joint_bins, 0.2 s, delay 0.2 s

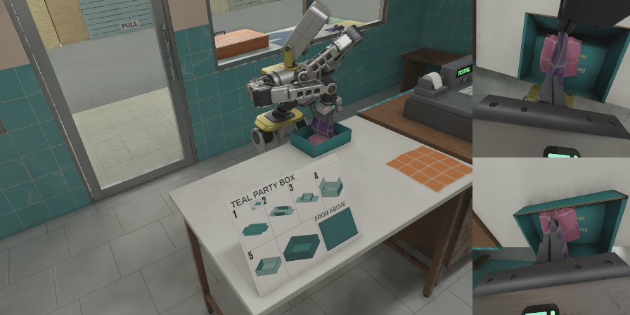R joints 107 29 -96 108 -64 76 74, 363 -25 973, -13 24 -96, 1 -97 -24, 2. L joints 135 -5 -103 116 117 -77 108, 264 -23 975, 25 24 -94, 1 -97 -24, 2. Torso joints 348. Base. Camera 1422 -1055 1732, -76 37 -54, 50 86 -10

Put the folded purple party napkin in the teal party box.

128 134 124 132 126 126 125 4 126 121 127 122 126 130 130 1 128 128 128 128
